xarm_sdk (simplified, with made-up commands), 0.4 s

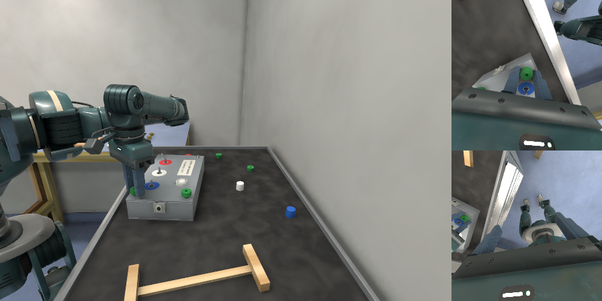R 284 51 1300, 0 0 -100, 0 -100 0, 110. L 287 301 1161, 1 0 -100, -99 -10 -1, 29. Base. Camera 778 105 1457, -65 66 -37, 70 71 3
right.set_servo_cartesian([283.8, 51.5, 1300.2, -179.8, 0.0, 0.0])
right.set_gripper_position(850)
left.set_servo_cartesian([287.0, 301.3, 1161.1, -179.7, -0.1, -84.2])
left.set_gripper_position(225)
base.move(0.0, 0.0, 0.0)

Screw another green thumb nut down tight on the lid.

right.set_servo_cartesian([283.7, 51.6, 1300.2, -179.9, 0.0, 0.0])
left.set_servo_cartesian([287.1, 301.1, 1160.9, -179.6, 0.0, -88.8])
left.set_gripper_position(82)
base.move(0.1, 0.1, 0.0)
